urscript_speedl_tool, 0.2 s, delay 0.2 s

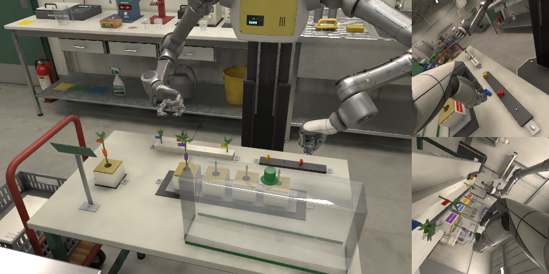R -151 610 1119, -9 18 -98, 99 -4 -10, 10, tips 17 32 122, 18 69 123, 7 47 79, -11 43 71. L 331 669 958, -9 99 5, 90 10 -43, 0, tips 17 -42 134, 18 -56 136, 7 -48 69, -11 -45 61. Base. Camera 776, -1 54 84, 100 3 0

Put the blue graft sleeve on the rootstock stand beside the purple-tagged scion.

speedl(in_tool([0.168, -0.080, -0.079, 0.02, -0.08, 0.00]), a=5) # right
rq_move(232) # right
set_thumb([0.000, 0.000, 0.000]) # right
set_index([0.000, 0.000, 0.000]) # right
set_middle([0.000, 0.000, 0.000]) # right
set_ring([0.000, 0.000, 0.000]) # right
speedl(in_tool([-0.129, -0.190, -0.042, 0.04, -0.05, -0.41]), a=5) # left
rq_move(255) # left
set_thumb([0.000, 0.000, 0.000]) # left
set_index([0.000, 0.000, 0.000]) # left
set_middle([0.000, 0.000, 0.000]) # left
set_ring([0.000, 0.000, 0.000]) # left
set_base([0.000, 0.000, 0.00])
